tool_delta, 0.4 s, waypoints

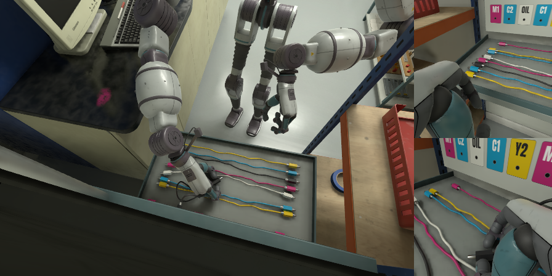R -20 739 201, 48 87 12, 21 2 -98, 11, tips 25 36 133, 26 80 136, 9 54 93. L 190 696 412, -41 89 -21, -45 1 89, 17, tips 24 -32 133, 25 -84 135, 9 -55 93. Base. Camera 1539, -7 88 46, 100 7 0

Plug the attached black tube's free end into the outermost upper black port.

R499500501500500500491t500505500i501491500m500500500 L500500500t500500500i500500500m500500500 B500500500
